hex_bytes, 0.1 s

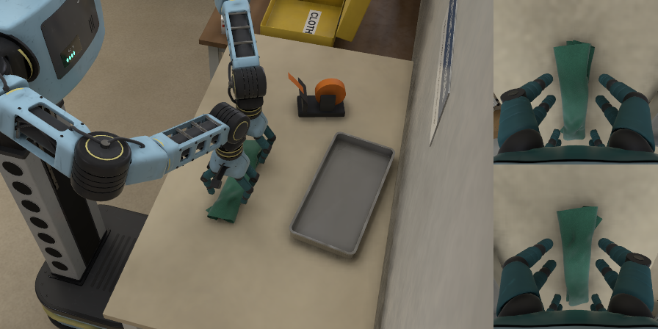R -41 1094 829, -1 100 0, -94 0 34, 63, tips 19 -40 131, 19 40 131, -19 40 131, -19 -40 131. L 2 1094 950, 0 100 0, 94 0 -33, 65, tips 19 40 131, 19 -40 131, -19 -40 131, -19 40 131. Base. Camera 1145, 0 77 64, 100 0 0

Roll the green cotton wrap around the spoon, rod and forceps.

7F280385B8008008006DF8008008008008008008008008008008008007EF7FC85E8008008006B9800800800800800800800800800800800800800800800
